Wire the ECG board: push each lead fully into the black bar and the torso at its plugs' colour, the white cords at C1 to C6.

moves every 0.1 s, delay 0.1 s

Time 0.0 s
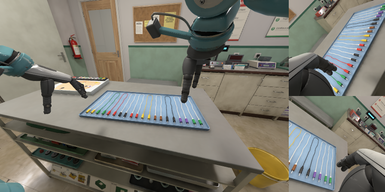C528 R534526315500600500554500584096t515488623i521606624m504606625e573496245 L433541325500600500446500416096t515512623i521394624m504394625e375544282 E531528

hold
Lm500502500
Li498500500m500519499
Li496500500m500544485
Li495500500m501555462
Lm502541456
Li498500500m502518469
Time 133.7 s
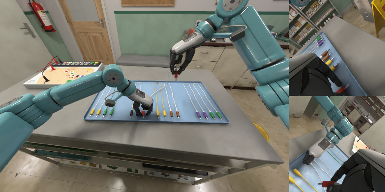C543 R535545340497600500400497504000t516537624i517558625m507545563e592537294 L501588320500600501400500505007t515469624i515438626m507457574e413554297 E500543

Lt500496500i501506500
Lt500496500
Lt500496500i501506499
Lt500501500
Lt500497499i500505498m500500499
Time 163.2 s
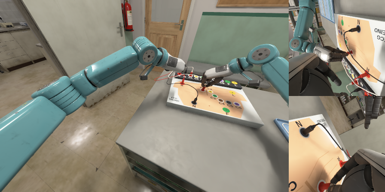C543 R587575356510595530407499536000t513538624i516555626m506545564e617554271 L540553360529556578406500535009t516470624i515436626m506457574e442544304 E500543

hold
hold
R501508500
R501505500t502505498i501494498m500500501
R500502501t500502499i500498499
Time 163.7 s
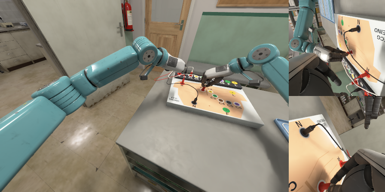C543 R587575356510595529407499536000t513538624i516555626m507544566e617554271 L540553360529556578406500535009t516470624i515436626m506457574e442544304 E500543

R499498501t500499500i500501500m500500499
R499495500t500499500m500500499
R499492499t500498500i500502500
R499489498t500498500i500503500
R499486498t500495500i499507500m500500502 L499500499
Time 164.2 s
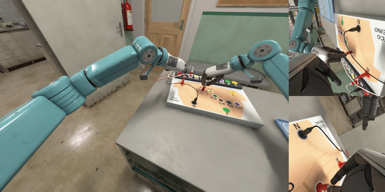C543 R586572355511595528407500536000t513536624i516557626m507544566e617553272 L540552359529556578406500535009t516470624i515436626m506457574e442544304 E500543

R499479497t501494500i499508500m500500505 L494500494496499501500
R498470497i499506500 L487499488492498502500
R498458497t501497500m500500505 L480497479487496502500
R495452496499499500500m500499503 L474497472483495503500i500501500
R481458488496496500500t501499500m500500502 L470496468480494503500
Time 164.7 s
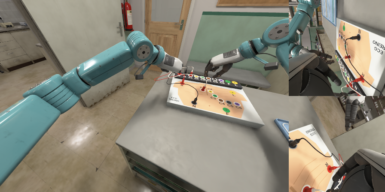C543 R586559354511595528407500536010t514530624i515565626m507544571e616547275 L535552354525565572405501532009t516470624i515436626m506457574e438542304 E500543

R465469478493493501500m500500502e490482511 L468496467479494504500e477489498
R455480472491491501500 L468497467479494504500
R453488469491491501500 L468496467479493504500i500501500
R452492468490491502500 L468497467478493504500t500499500
R451493468490490502500 L468497467478494504500
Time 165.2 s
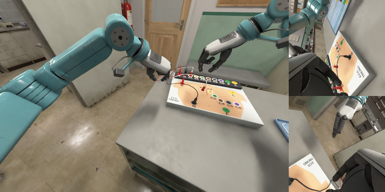C543 R565544341506598517403502522010t515529624i515565626m507543574e611540281 L515551335511589544402504518008t516470624i516437626m506457574e426539303 E500543

R452493469490490502500 L467497466478494504500
R455494471491491502500 L468498467479494504500t500501500
R463495476492493502500 L471498471481494503500t499500500
R471497481494494501500 L475499475483495503500
R480498487496496501500 L482499482487497502500
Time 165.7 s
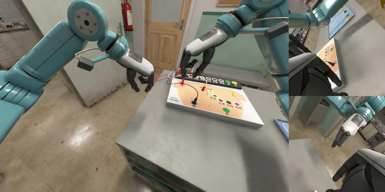C543 R542540326501600502400501507010t515529624i515565626m507543574e602539288 L498550317502599510400502506008t515470624i516437626m506457574e415538300 E500543

R487498492497497501500 L489499489492498502500
R493499496 L495500495496499501500
L499500498
hold
hold
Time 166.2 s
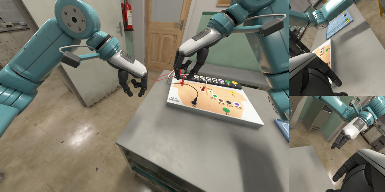C543 R536540323501600498400501503010t515529624i515565626m507543574e598539290 L494550313500600500400500504007t515469624i516437626m506457574e411538299 E500543

hold
B500499500
B498496498
R501500500 B495489495
B491481492
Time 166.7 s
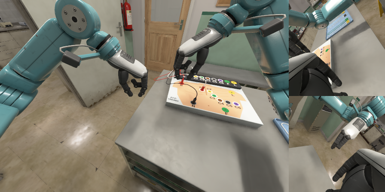C543 R536540323501600498400501503010t515529624i515565626m507543574e598539291 L494550313500600500400500504007t515469624i516437626m506457574e411538299 E500543

B487474489
B484467486
B481461483
B478455480
B476450478
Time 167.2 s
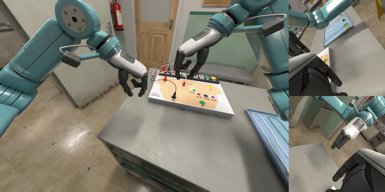C543 R537540323501600498400501503010t515529624i515565626m507543574e595539292 L494550313500600500400500504007t515469624i516437626m506457574e408538299 E500543

B474446477
B472443475
B471441474
B470440473
B470439473
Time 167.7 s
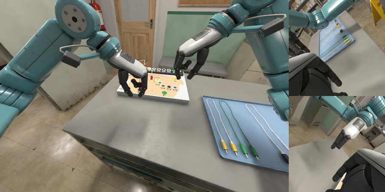C543 R536540323500600498400500503010t515529624i515565626m507543574e594539293 L494550313500600500400500504007t515469624i516437626m506457574e407538300 E500543

B470440474
B471441474
B472443475
B474447477
B476451479
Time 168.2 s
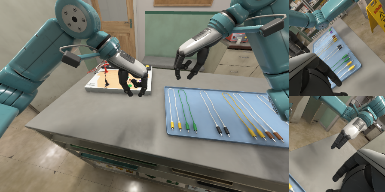C543 R536540323500600498400500503010t515529624i515565626m507543574e594539293 L494550313500600500400500504007t515469624i516437626m506457574e407538300 E500543

B479456481
B482462483
B485468485
B488475489
B491482492
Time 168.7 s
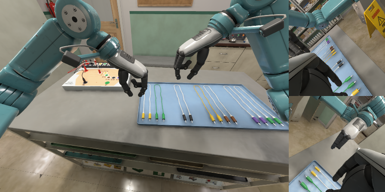C543 R536540323500600498400500503010t515529624i515565626m507543574e596539292 L494550313500600500400500504007t515469624i516437626m506457574e409538299 E500543

B495489495
hold
hold
hold
hold
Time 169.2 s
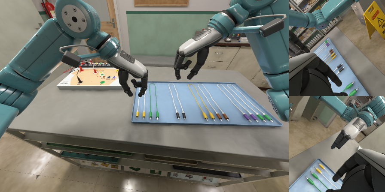C543 R536540323500600498400501503010t515529624i515565626m507543574e598539290 L494550313500600500400500504007t515469624i516437626m506457574e412538299 E500543

hold
hold
hold
L500509503
L500519507
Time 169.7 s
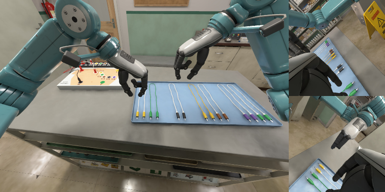C543 R536540323500600498400501503010t515529624i515565626m507543574e598539290 L494550313500600500400500504007t515469624i516437626m506457574e412538299 E500543

L499530511500501500500
L498537513
L498540514
L499537513
L500529510500501500500
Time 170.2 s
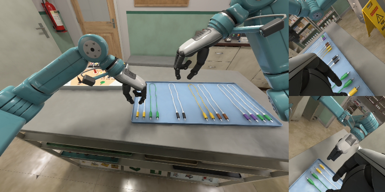C543 R536540323500600498400501503010t515529624i515565626m507543574e598539290 L494568319500600500400500505007t515469624i516437626m506457574e410547298 E500543

L500520506
L500510503
hold
hold
L500506499
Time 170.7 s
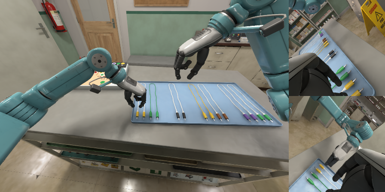C543 R536540323500600498400501503010t515529624i515565626m507543574e598539290 L494575321500600500400500505007t515469624i516437626m506457574e410552297 E500543

L500513499
L500519498
L500521498
L500519497501499500500
L501516497
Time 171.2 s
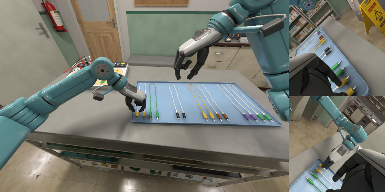C543 R536540323500600498400501503010t515529624i515565626m507543574e598539290 L494583321500600500400500505007t515469624i516437626m506457574e409556295 E500543

L501512496
L501509496e497502498
L501506497
L501503498
hold
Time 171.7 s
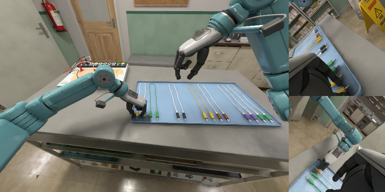C543 R536540323500600498400501503010t515529624i515565626m507543574e598539290 L494588319500600501400500505007t515469624i516438626m506457574e408559294 E500543

hold
Lt500498500i500503500
Lt500496500i500505500
Li500506500
Lt500496500i500506500
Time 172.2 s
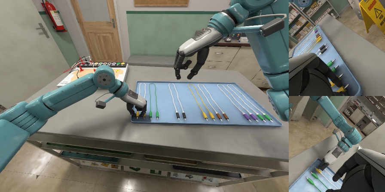C543 R536540323500600498400501503010t515529624i515565626m507543574e598539290 L494588319500600501400500505003t515467624i516441626m506457574e408559294 E500543

Lt500501500i500503500
Lt501497499i501505498
Lt501493498i502508497m500500497
Lt501489497i502510496
Li501509497m500500497
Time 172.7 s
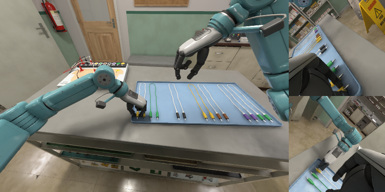C543 R536540323500600498400501503010t515529624i515565626m507543574e598539290 L494588319500600501400500505001t515467624i516444625m506456573e408559294 E500543

Lt501489497m500500497
Li501509497m500500497
Lm500500497
Lm500500497
hold
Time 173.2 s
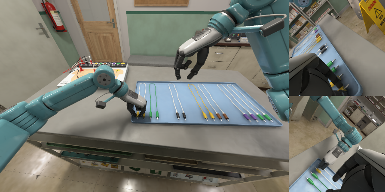C543 R536540323500600498400501503010t515529624i515565626m507543574e598539290 L494588319500600501400500505000t515465624i516444625m506456568e408559294 E500543

L500498500m500500497
L500494500
L500487500m500500497
L501480499499501499500
L502473501503501499500
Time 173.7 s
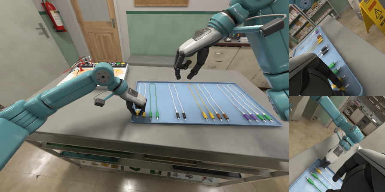C543 R536540323500600498400501503010t515529624i515565626m507543574e598539290 L494585319500600501400500505000t515465624i516444626m506456564e408558294 E500543

L503469505509500500500m500499499
R496499502 L504467509516500500500
R489499505 L505470511523500500500
R480498510501500500500 L506474513527499500500
R472496514502500500500 L507476515528499499500
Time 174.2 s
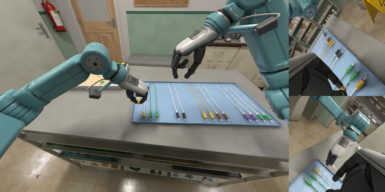C543 R533539324501600498400501503010t515529624i515565626m507543574e596538291 L496569323501596527400500505001t515465624i516444626m506455563e409550296 E500543

R466495517 L507477515528499499500
R464496518502500500500 L507477515528499499500
R465496517 L507478514527500499500
R466496517502500501500 L507481512525500500500e500495501
R467495517502500501500 L505484511521499500500
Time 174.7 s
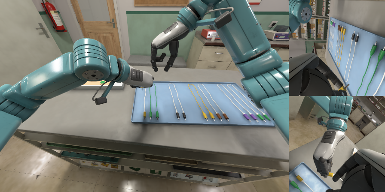C543 R516537334501600501400501503010t515529624i515565626m507543574e581533298 L500556333503571570400500504001t515465624i516444626m506455563e409546297 E500543

R469496515502500500500e475482503 L504486509517499499500
R475497512502500500500e482482501 L503490507513500499500
R483498509e487488500 L502494505509500500500
R491499505 L502497503505500500500
R496499502
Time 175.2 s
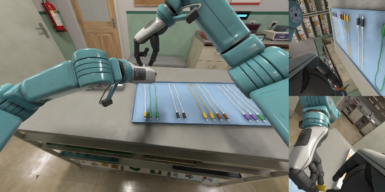C543 R503535341501600503400500502010t515529624i515565626m507543574e569525300 L502549337503551586400500503001t515465624i516444626m506455563e409545297 E500543

L500500500501500500500
hold
hold
hold
hold
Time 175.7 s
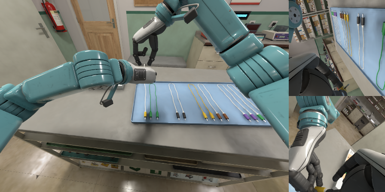C543 R503535341500600503400500503010t515529624i515565626m507543574e568525300 L502549338503550586400501503001t515465624i516444626m506455563e409546297 E500543

hold
hold
R500506501
R500512502498500500500
R500516502
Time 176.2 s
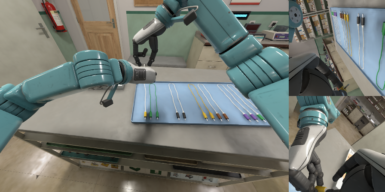C543 R503537341500600503400500503010t515529624i515565626m507543574e568526300 L502549338503550586400501503001t515465624i516444626m506455563e409546297 E500543

R499517501498500500500
R499515501498500500500
R500513501
R500508500
R500505500
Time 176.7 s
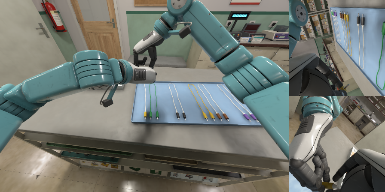C543 R502545342500600500400500503010t515529624i515565626m507543574e569531300 L502549338503550586400501503001t515465624i516444626m506455563e409546297 E500543

R500502500
hold
Rt500502500i500496499
Rt500504500i501494500
Rt500504500
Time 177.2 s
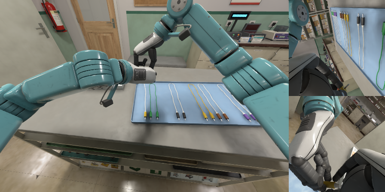C543 R502545342500600500400500503009t515530624i515563625m507543574e569532300 L502549338503550586400501503001t515465624i516444626m506455563e409546297 E500543

Rt500504500i501495500
Rt500504500i500494500
Ri500497500
Rt500499500
Rt500505498i501492497m500500499
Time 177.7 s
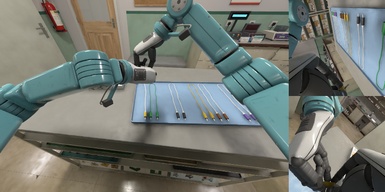C543 R502545342500600500400500503002t515534624i516558626m507543574e569532300 L502549338503550586400501503001t515465624i516444626m506455563e409546297 E500543

Rt501511496i502486495m500500497
Rt502516495i503484494
Rm500500497
Rt501515495i503484494m500500497 Lt503490497
Rm500500497
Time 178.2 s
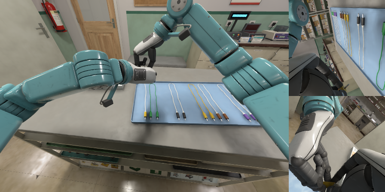C543 R502545342500600500400500503000t515535624i516557626m507543571e569532300 L503549338503550586400501503001t515465624i516444626m506455563e409546297 E500543

Rm500500497
hold
Rm500500497
hold
Rm500500497 Lt501495498i501505498
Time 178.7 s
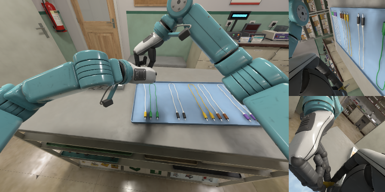C543 R502545342500600500400500503000t515535624i517557626m507544567e569532300 L502549338503550586400501503000t516465624i516443626m506455563e409546297 E500543

Lt500501500i500501500
Li500499500
Rm500501498 Lt500502500i500499500
Lt500502500i500498499
Lt500503500i499498499
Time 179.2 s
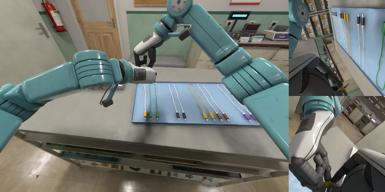C543 R502545342500600500400500503000t515535624i517557626m507544564e569532300 L502549338503550586400501503003t515466624i516441626m506455563e409546297 E500543

Lt500503500i499494499m500502503
Lm500502505
Li500497500m500501507
hold
L500498497m500500503
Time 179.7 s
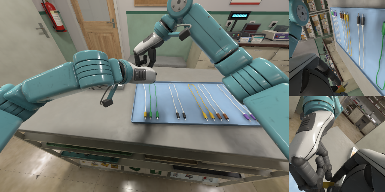C543 R502545342500600500400500503000t515535624i517557626m507545563e569532300 L502549338503550586400500503008t515470624i515435625m507457568e409546297 E500543

Rt503514495 L500495491i500501500m500500502
L500493483m500500502
L500494474m500500502
R502500500 L499507470499500500500m500500502
R507500500 L499530471497500500500m500500502
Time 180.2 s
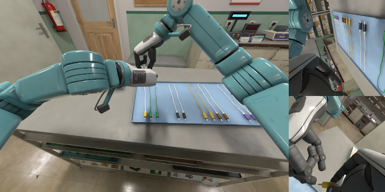C543 R502545342500600500400500503000t515535624i517557626m507545563e569532300 L502547329503550587400501503008t515470624i515436625m507457572e410544298 E500543

R514500499 L499542479490500501500t500499500m500499502
R522500499 L499536489481501501500t500495499i500505499m500499500
R529499499 L500525496474501501500t500499500i500501500m500499501
R534500499 L500516501471501501500t500497499i500504499m500500499
R535500499 L500512503471501501500t500501500i500499500m499500501
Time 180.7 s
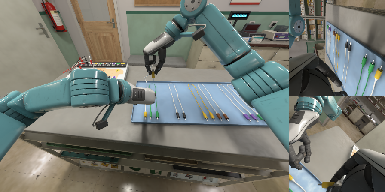C543 R513545341500600500400500503000t515535624i517557626m507545563e576533299 L501565321502573568400499504005t515467624i516438625m507456574e409551296 E500543

R536500499 L500511504472500500500t500497499i500503499m500500499
R534499499 L500512504472500500500t501495499i501506499m500500497
R532499499e521501492 L501512504472501500500t501493498i501507498
R526499499e518498493 L500511504475501500500t500504501i500496501m500500502
R518500499 L500509503479501501500t499507502i499493502m500500502
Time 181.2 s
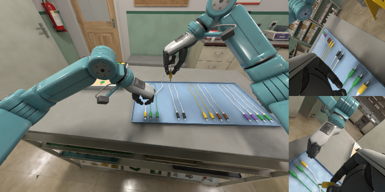C543 R531545340500600500400500503000t515535624i517557626m507545563e588536295 L501572321501597523400500505000t516462622i516445623m507456571e412551298 E500543

R509500500 L500508502484501501500t499507502m500500502
R503500500 L500506501489500500500m500500501
L500503501493500500500
hold
hold
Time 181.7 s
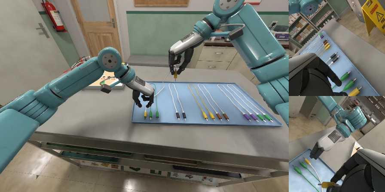C543 R535545340500600500400500503000t515535624i517557626m507545563e592535294 L501575321500600500400500507007t515469624i516437625m507456574e417552299 E500543

R500500500
hold
L500502500
L500507499
L501514499500501500500
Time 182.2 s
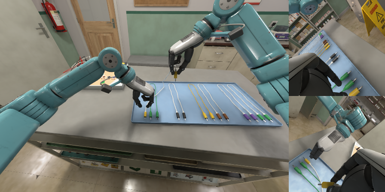C543 R535545340500600500400500503000t515535624i517557626m507545563e592535294 L502575321500600500400500507007t515469624i516437625m507456574e417553299 E500543

L502519498500502500500
L503521497500503500500
L502519496
L501517496e496506497
L500513496
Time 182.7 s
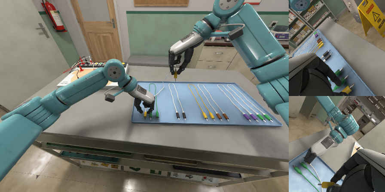C543 R534545340500600500400500503000t515535624i517557626m507545563e592535294 L502585319500600500400500510007t515469624i516437625m507456574e417558298 E500543

L500509497
L499506498
L499503498
hold
Rt503514496 L500501499
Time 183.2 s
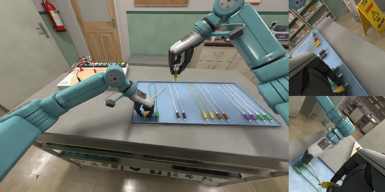C543 R534545340500600500400500503000t515535624i517557626m507545563e592535294 L502588318500600500400500510007t515469624i515437625m507456574e416559297 E500543

L500501500t500497500i500502500
Lt500495500i500504500
Li500505500
Lt500496500i501505500
Lt500496500i501506500
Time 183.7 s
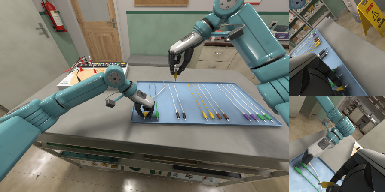C543 R534545340500600500400500503001t516535624i517557626m507545563e591535294 L502588318500600500400500510002t515465624i515440626m507456574e415559297 E500543

Lt500498499i500504499
Lt501495498i501507497m500500498
Lt501491497i502511496m500500497
Lt501490497m500500497
Lt501490497m500500497
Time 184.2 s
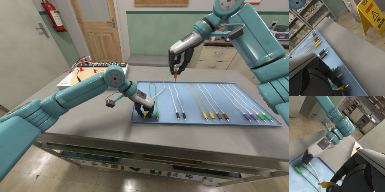C543 R534545340500600500400500503001t516535624i517557626m507545563e592535294 L502588318500600500400500510000t515464624i516442625m507456572e415559297 E500543

Lt501490497m500500497
Lm500500497
Lm500500497
hold
L500499500m500500497
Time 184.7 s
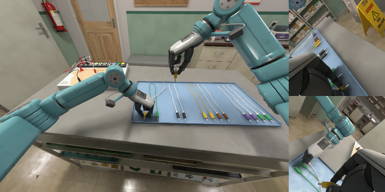C543 R534545340500600500400500503001t516535624i517557626m507545563e592535294 L502588318500600500400500510000t515464624i516442626m507456568e415559297 E500543

L500496500
R504500503501502499500 L500489500m500500497
R510499509504505499500 L500481499501501500500
R518498517507508498500 L501475503502502499500
R526498525509511497500 L503469510505502499500m500499498
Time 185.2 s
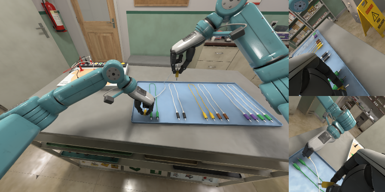C543 R538545342502600503400501507001t516535624i517557626m507545563e593535293 L502583318500600501401500511000t515464624i516442626m507456564e416557297 E500543

R531498530511514497500 L506466520510503498500
R532498531512515497500 L509466531517504496500
R532497530512515496500 L511467539521505495500
R531497530511514496500 L511468542522506495500
R531498531511514496500 L511468543522506495500
